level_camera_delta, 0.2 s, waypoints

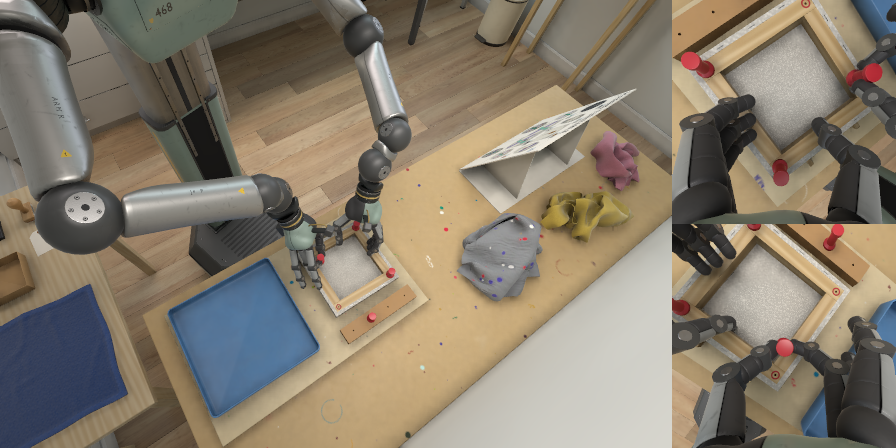R 3 845 332, 43 87 -26, -28 -14 -95, 7, tips 0 -13 144, 23 78 145, 0 12 146, -23 78 145. L 98 859 381, -11 89 -45, -99 -6 13, 65, tips 0 42 145, 23 -41 146, 0 -41 146, -23 -41 146. Camera 1751, 5 89 45, 100 -5 0

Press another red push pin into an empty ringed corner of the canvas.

R494502512500498500493t500526485i500500500m500461474r500500500 L500500500500500500501t500501500i500500500m500500500r500500500
